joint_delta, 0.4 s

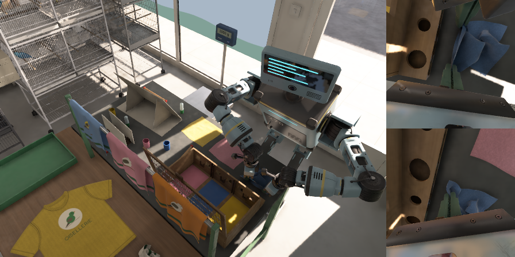R joints 137 7 -113 97 104 -67 142, 459 18 32, 0 1 -100, -85 -53 0, 3. L joints 128 47 -106 117 98 -58 -23, 458 128 31, 0 -37 -93, -100 -2 0, 2. Torso joints 339. Base. Camera 1252 377 1242, -51 -48 -72, -69 73 0

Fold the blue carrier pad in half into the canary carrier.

R494499496497492503500530 L494499499493494506494531
